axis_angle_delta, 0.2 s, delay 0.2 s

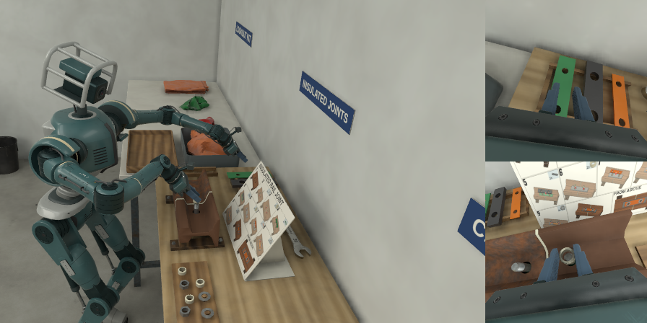R 504 -3 158, 62 30 -73, 43 -90 0, 28. L 599 488 120, 65 30 -69, 43 -90 2, 26. Base. Camera 890 -1323 1018, -15 88 -45, 97 21 9

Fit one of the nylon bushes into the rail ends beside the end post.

right position: 0.0 0.0 -0.5; gripper: 1.7
left position: 0.0 0.0 0.0; rotation: -0.34 -0.56 -0.76 0.1
base: 0.0 0.0 0.0
